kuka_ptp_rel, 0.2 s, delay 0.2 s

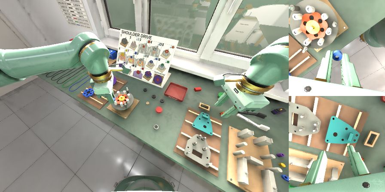R joints 140 71 -121 132 -112 102 -64, 406 -303 172, -1 0 -100, 100 0 -1, 40. L joints 106 39 -86 116 -126 114 -43, 470 143 158, 0 0 -100, -99 -14 0, 17. Torso joints 190. Base. Head 0 51. Camera 211 -1 495, 63 0 -78, 0 -100 0

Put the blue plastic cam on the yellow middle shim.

R: PTP_REL {A1 0.02, A2 0.06, A3 -0.01, A4 0.02, A5 -0.02, A6 0.01, A7 -0.04}
L: GRIP(12.5)
SET_base({forward -0.8, left -2.4, turn_left 0.13})
